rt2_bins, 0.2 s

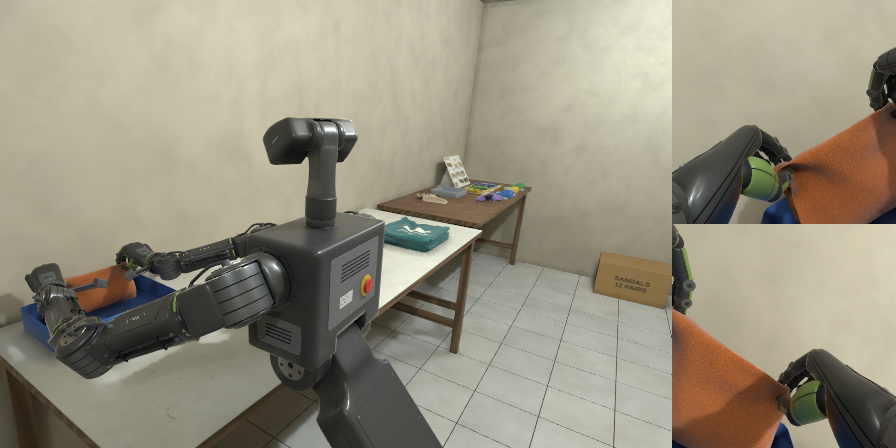R 780 -19 924, 76 -3 -65, 65 -1 76, 5, tips 13 41 122, 22 60 126, 4 62 127, -12 55 122, -28 56 109. L 788 180 924, 70 -31 -64, -65 9 -76, 5, tips 17 -43 121, 21 -63 126, 4 -63 125, -13 -57 122, -27 -59 109. Base. Camera -421 692 1438, 49 -83 -27, -85 -52 5

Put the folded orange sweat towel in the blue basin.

0 121 128 124 129 129 128 255 128 128 128 128 128 128 128 128 128 128 128 128 128 128 128 121 128 124 128 131 128 255 128 128 128 128 128 128 128 128 128 128 128 128 128 128 128 128 128 128
